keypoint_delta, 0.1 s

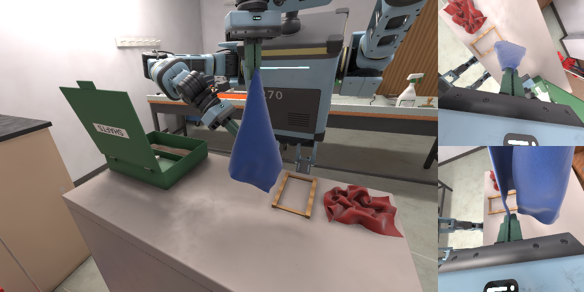R 59 235 532, 68 66 -31, -43 3 -90, 2. L 76 57 486, 2 99 -12, -97 -1 -25, 2. Base. Camera 420, -2 44 90, 100 5 0

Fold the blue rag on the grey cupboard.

R503494509492506491493507500 L493500495495500503503500508 B500500500
